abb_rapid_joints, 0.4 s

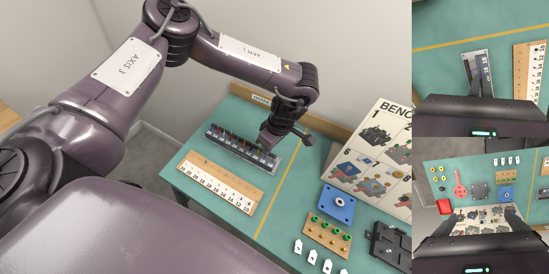R joints -25 140 23 98 -70 42 127, 482 -354 322, 0 0 -100, 0 100 0, 110. L joints 97 17 -115 84 -68 9 -127, 515 70 81, 0 0 -100, -97 24 0, 4. Torso joints 820. Base. Head 35 54. Camera 116 40 641, 47 33 -81, 57 -82 0
T_ROB_R: MoveAbsJ [-24.6,140.0,23.2,98.1,-70.3,41.8,127.2], vmax, fine, tool0;
T_ROB_R: g_MoveTo 110.0;
T_ROB_L: MoveAbsJ [97.2,17.2,-115.0,83.7,-67.6,9.2,-127.3], vmax, fine, tool0;
T_ROB_L: g_MoveTo 4.4;
Set_torso [819.9];
Set_base [0.0,0.0,0.0];
Set_head [34.9,54.4];

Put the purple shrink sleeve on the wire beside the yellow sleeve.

T_ROB_L: MoveAbsJ [94.9,16.6,-116.1,82.3,-65.7,7.8,-127.8], vmax, fine, tool0;
T_ROB_L: g_MoveTo 0.0;
Set_base [0.1,0.0,0.0];
Set_head [34.8,54.4];
